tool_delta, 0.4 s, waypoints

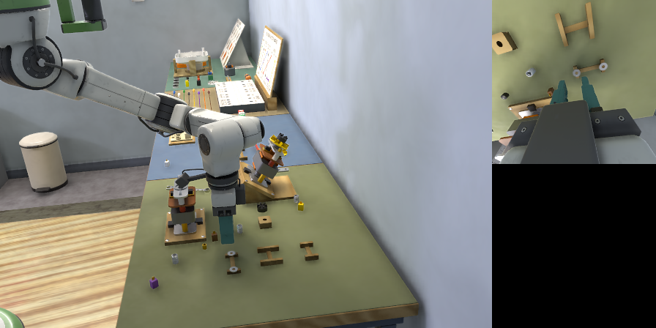R -75 549 871, 0 100 0, 4 0 -100, 30. Base. Camera 608, -2 40 92, 100 6 0

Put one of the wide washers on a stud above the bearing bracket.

R506507540500501492500 B500500500
